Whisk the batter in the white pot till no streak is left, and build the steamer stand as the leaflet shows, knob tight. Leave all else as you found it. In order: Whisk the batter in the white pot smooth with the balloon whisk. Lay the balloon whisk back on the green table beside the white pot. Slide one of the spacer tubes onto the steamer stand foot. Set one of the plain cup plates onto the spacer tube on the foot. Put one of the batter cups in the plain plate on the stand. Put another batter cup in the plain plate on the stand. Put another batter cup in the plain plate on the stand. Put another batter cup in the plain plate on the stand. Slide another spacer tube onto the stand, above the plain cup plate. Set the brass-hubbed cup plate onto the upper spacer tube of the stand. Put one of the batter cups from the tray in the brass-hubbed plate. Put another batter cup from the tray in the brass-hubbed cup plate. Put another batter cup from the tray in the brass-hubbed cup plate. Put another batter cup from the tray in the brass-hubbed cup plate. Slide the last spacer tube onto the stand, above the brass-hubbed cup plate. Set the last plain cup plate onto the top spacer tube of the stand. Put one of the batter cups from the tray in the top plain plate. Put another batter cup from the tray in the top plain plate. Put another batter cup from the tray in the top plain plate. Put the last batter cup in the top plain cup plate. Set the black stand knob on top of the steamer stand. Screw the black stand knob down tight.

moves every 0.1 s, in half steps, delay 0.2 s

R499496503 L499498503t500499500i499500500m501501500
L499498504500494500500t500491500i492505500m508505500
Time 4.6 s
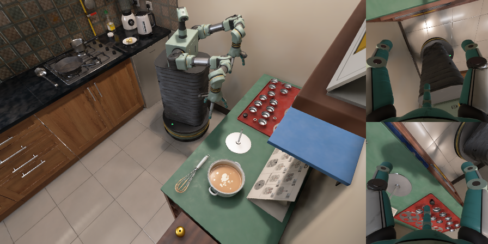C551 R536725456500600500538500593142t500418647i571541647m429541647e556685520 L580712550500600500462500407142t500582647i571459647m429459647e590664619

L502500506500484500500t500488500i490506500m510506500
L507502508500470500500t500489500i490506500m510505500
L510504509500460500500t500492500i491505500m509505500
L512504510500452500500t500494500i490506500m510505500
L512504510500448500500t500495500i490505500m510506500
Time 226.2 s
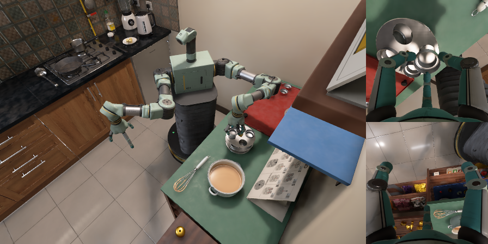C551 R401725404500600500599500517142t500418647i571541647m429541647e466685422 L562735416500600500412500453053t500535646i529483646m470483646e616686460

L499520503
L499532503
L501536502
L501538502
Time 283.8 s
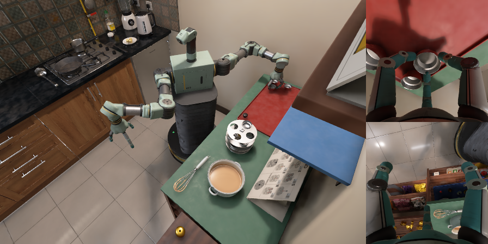C551 R402724404500600500599500517142t500418647i571541647m429541647e466685422 L666762544500600500418500443052t500534646i529483646m470483646e620706597

L484406487500504500500t500491497m513508496e511454494
L464404460500510500500i488506496m512507496
L441414432500518500500i488506497
L420430410500524500500t500491498i489506497
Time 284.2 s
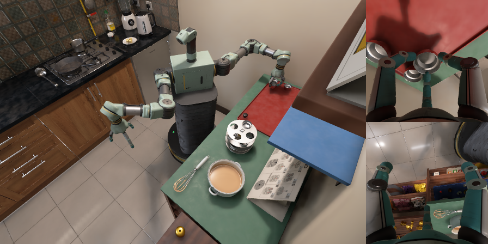C551 R402724404500600500599500517142t500418647i571541647m429541647e466685422 L665751543500600500417500444052t500535646i529483646m470483646e620700596

L407442398500526500500e541480455
L403450391500526500500e552494443
L400454389500526500500
L399456388500526500500
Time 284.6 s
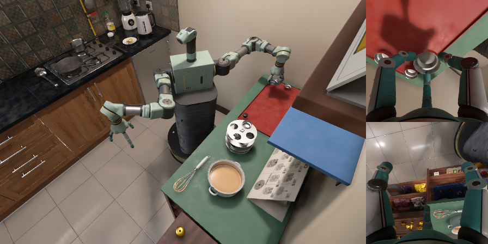C551 R402724404500600500599500517142t500418647i571541647m429541647e466685422 L654741530500600500411501454052t500535646i530483646m470483646e626696591

L399458388500528500500t500492498m511507497
L399458388501526502500i489506497e575498383
L399460388499526503500e573502363
L399462386499526503500e572508348
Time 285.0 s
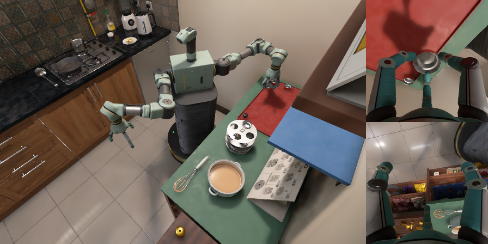C551 R402724404500600500599500517142t500418647i571541647m429541647e466685422 L640735513501600501406501466052t500535646i529483646m470483646e635695578

L399462386498526501500
L397464386500526500500i490505497m510506497
L397464386500526500500
L397466386500526500500t500493498i491505497
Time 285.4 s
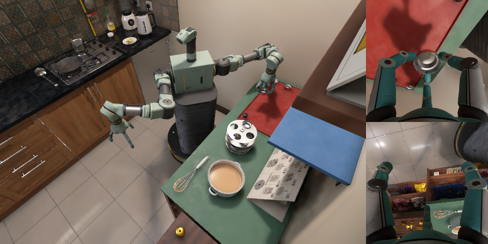C551 R402724404500600500599500517142t500418647i571541647m429541647e466685422 L625729495500600500402500479052t500535646i529483646m470483646e646695554

L397468386498526501500
L395470387498524501500
L395470387499524503500e477478308
L394472385501524502500e463464318
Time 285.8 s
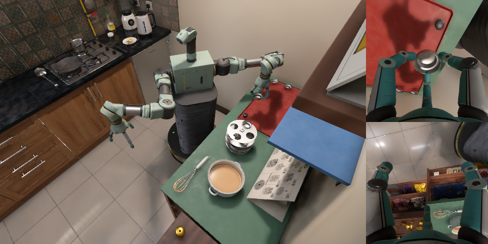C551 R402724404500600500599500517142t500418647i571541647m429541647e466685422 L610725478501600501400501492053t500535646i529483646m470483646e649695525

L394474385500526500500
L394478385500526500500
L394482385498526501500
L396488385498524501500
